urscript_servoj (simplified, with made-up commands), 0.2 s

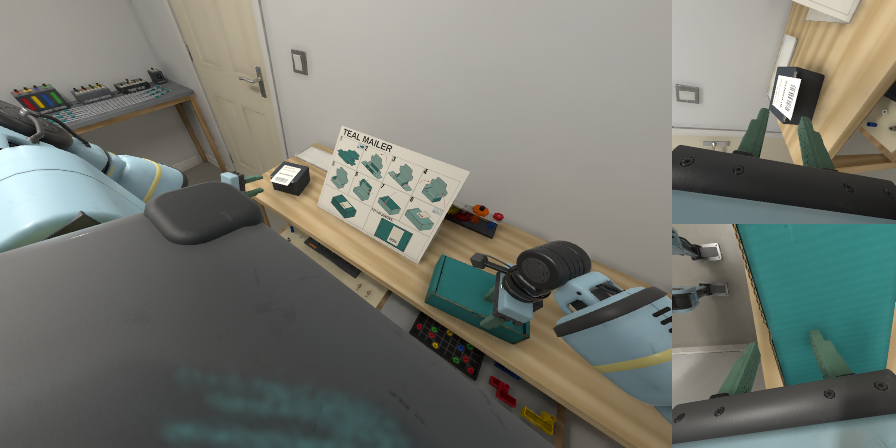R joints 76 21 -74 84 64 -92 -42, 496 -97 75, 0 0 -100, 98 20 0, 61. L joints 26 98 -68 96 -77 -37 89, 402 646 128, 94 12 -33, -32 -11 -94, 36. Torso joints 489. Base. Head 40 49. Camera 109 51 610, 50 43 -75, 65 -76 0
right: servoj([1.3307, 0.3720, -1.3000, 1.4684, 1.1099, -1.5980, -0.7394])
right: rq_move(114)
left: servoj([0.4582, 1.7029, -1.1850, 1.6735, -1.3526, -0.6457, 1.5606])
left: rq_move(171)
set_torso([0.489])
set_base([0.000, 0.000, 0.0000])
set_head([0.7055, 0.8472])

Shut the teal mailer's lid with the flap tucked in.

right: servoj([1.3358, 0.3791, -1.2812, 1.4729, 1.1373, -1.6076, -0.7488])
left: servoj([0.4621, 1.6631, -1.1782, 1.6349, -1.3667, -0.6621, 1.5534])
left: rq_move(190)
set_base([0.000, 0.000, -0.0001])
